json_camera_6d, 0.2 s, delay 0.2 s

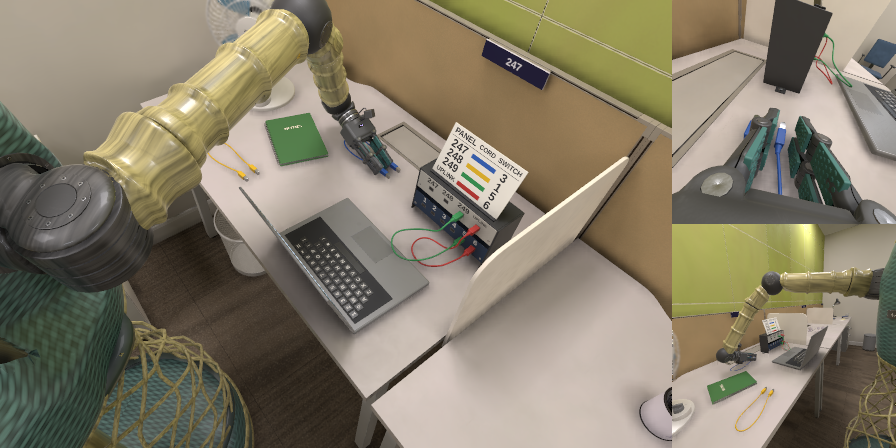R 129 -174 1253, 56 82 -11, -79 48 -39, 24. Base. Camera 895, 1 -63 -78
{"arm": {"position": [0.129, -0.174, 1.253], "rotation": [0.268, -0.306, -0.914, -0.787, 0.478, -0.391], "gripper": 0.024}, "base": [0.000, 0.000, 0.000]}

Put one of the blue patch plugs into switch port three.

{"arm": {"position": [0.129, -0.172, 1.254], "rotation": [0.268, -0.305, -0.914, -0.786, 0.478, -0.391], "gripper": 0.000}, "base": [0.000, 0.000, 0.000]}
